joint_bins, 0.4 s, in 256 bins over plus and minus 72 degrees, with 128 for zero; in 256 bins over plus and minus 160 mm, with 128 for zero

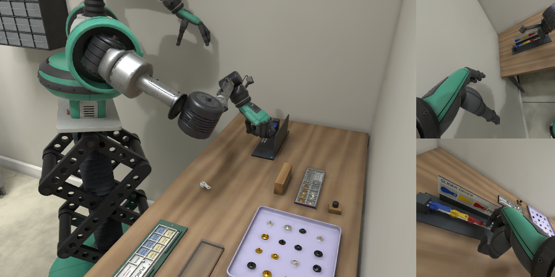R joints 63 43 -73 105 29 -99 111, 528 -208 48, 7 4 -100, 57 -82 1, 13, tips 17 27 107, 17 66 108, 7 43 74, -10 40 66, -21 39 59. L joints 1 117 24 132 101 -53 36, 421 201 306, 0 1 -100, -94 34 0, 96, tips 15 12 123, 21 -106 124, 4 -106 125, -13 -107 122, -28 -104 102. Torso joints 241. Base. Camera -6 -1142 597, 30 83 -46, 94 -35 -1

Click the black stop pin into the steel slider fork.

128 140 134 135 134 126 124 35 128 128 128 128 128 128 128 128 128 128 128 128 128 128 128 128 128 128 128 128 128 128 255 128 128 128 128 128 128 128 128 128 128 128 128 128 128 128 128 128 128 128
